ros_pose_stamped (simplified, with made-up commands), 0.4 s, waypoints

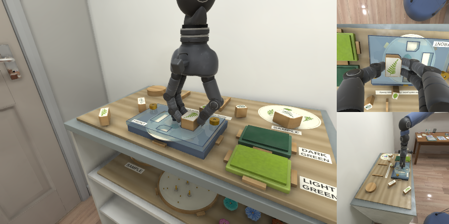R 666 -386 76, 1 3 -100, -4 100 3, 33, tips 0 -28 175, 15 28 177, -15 28 178. Camera 321 -587 276, 70 57 -43, 61 -79 -5
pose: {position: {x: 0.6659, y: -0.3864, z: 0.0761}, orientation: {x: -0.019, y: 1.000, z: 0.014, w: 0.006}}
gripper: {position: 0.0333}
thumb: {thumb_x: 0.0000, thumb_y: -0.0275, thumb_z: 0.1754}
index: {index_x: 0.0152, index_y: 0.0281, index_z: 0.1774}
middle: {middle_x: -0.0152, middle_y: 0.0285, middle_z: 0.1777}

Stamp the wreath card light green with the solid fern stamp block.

pose: {position: {x: 0.6662, y: -0.3874, z: 0.0636}, orientation: {x: -0.019, y: 1.000, z: 0.014, w: 0.005}}
gripper: {position: 0.0191}
thumb: {thumb_x: 0.0000, thumb_y: 0.0022, thumb_z: 0.1632}
index: {index_x: 0.0152, index_y: 0.0038, index_z: 0.1688}
middle: {middle_x: -0.0152, middle_y: 0.0041, middle_z: 0.1697}
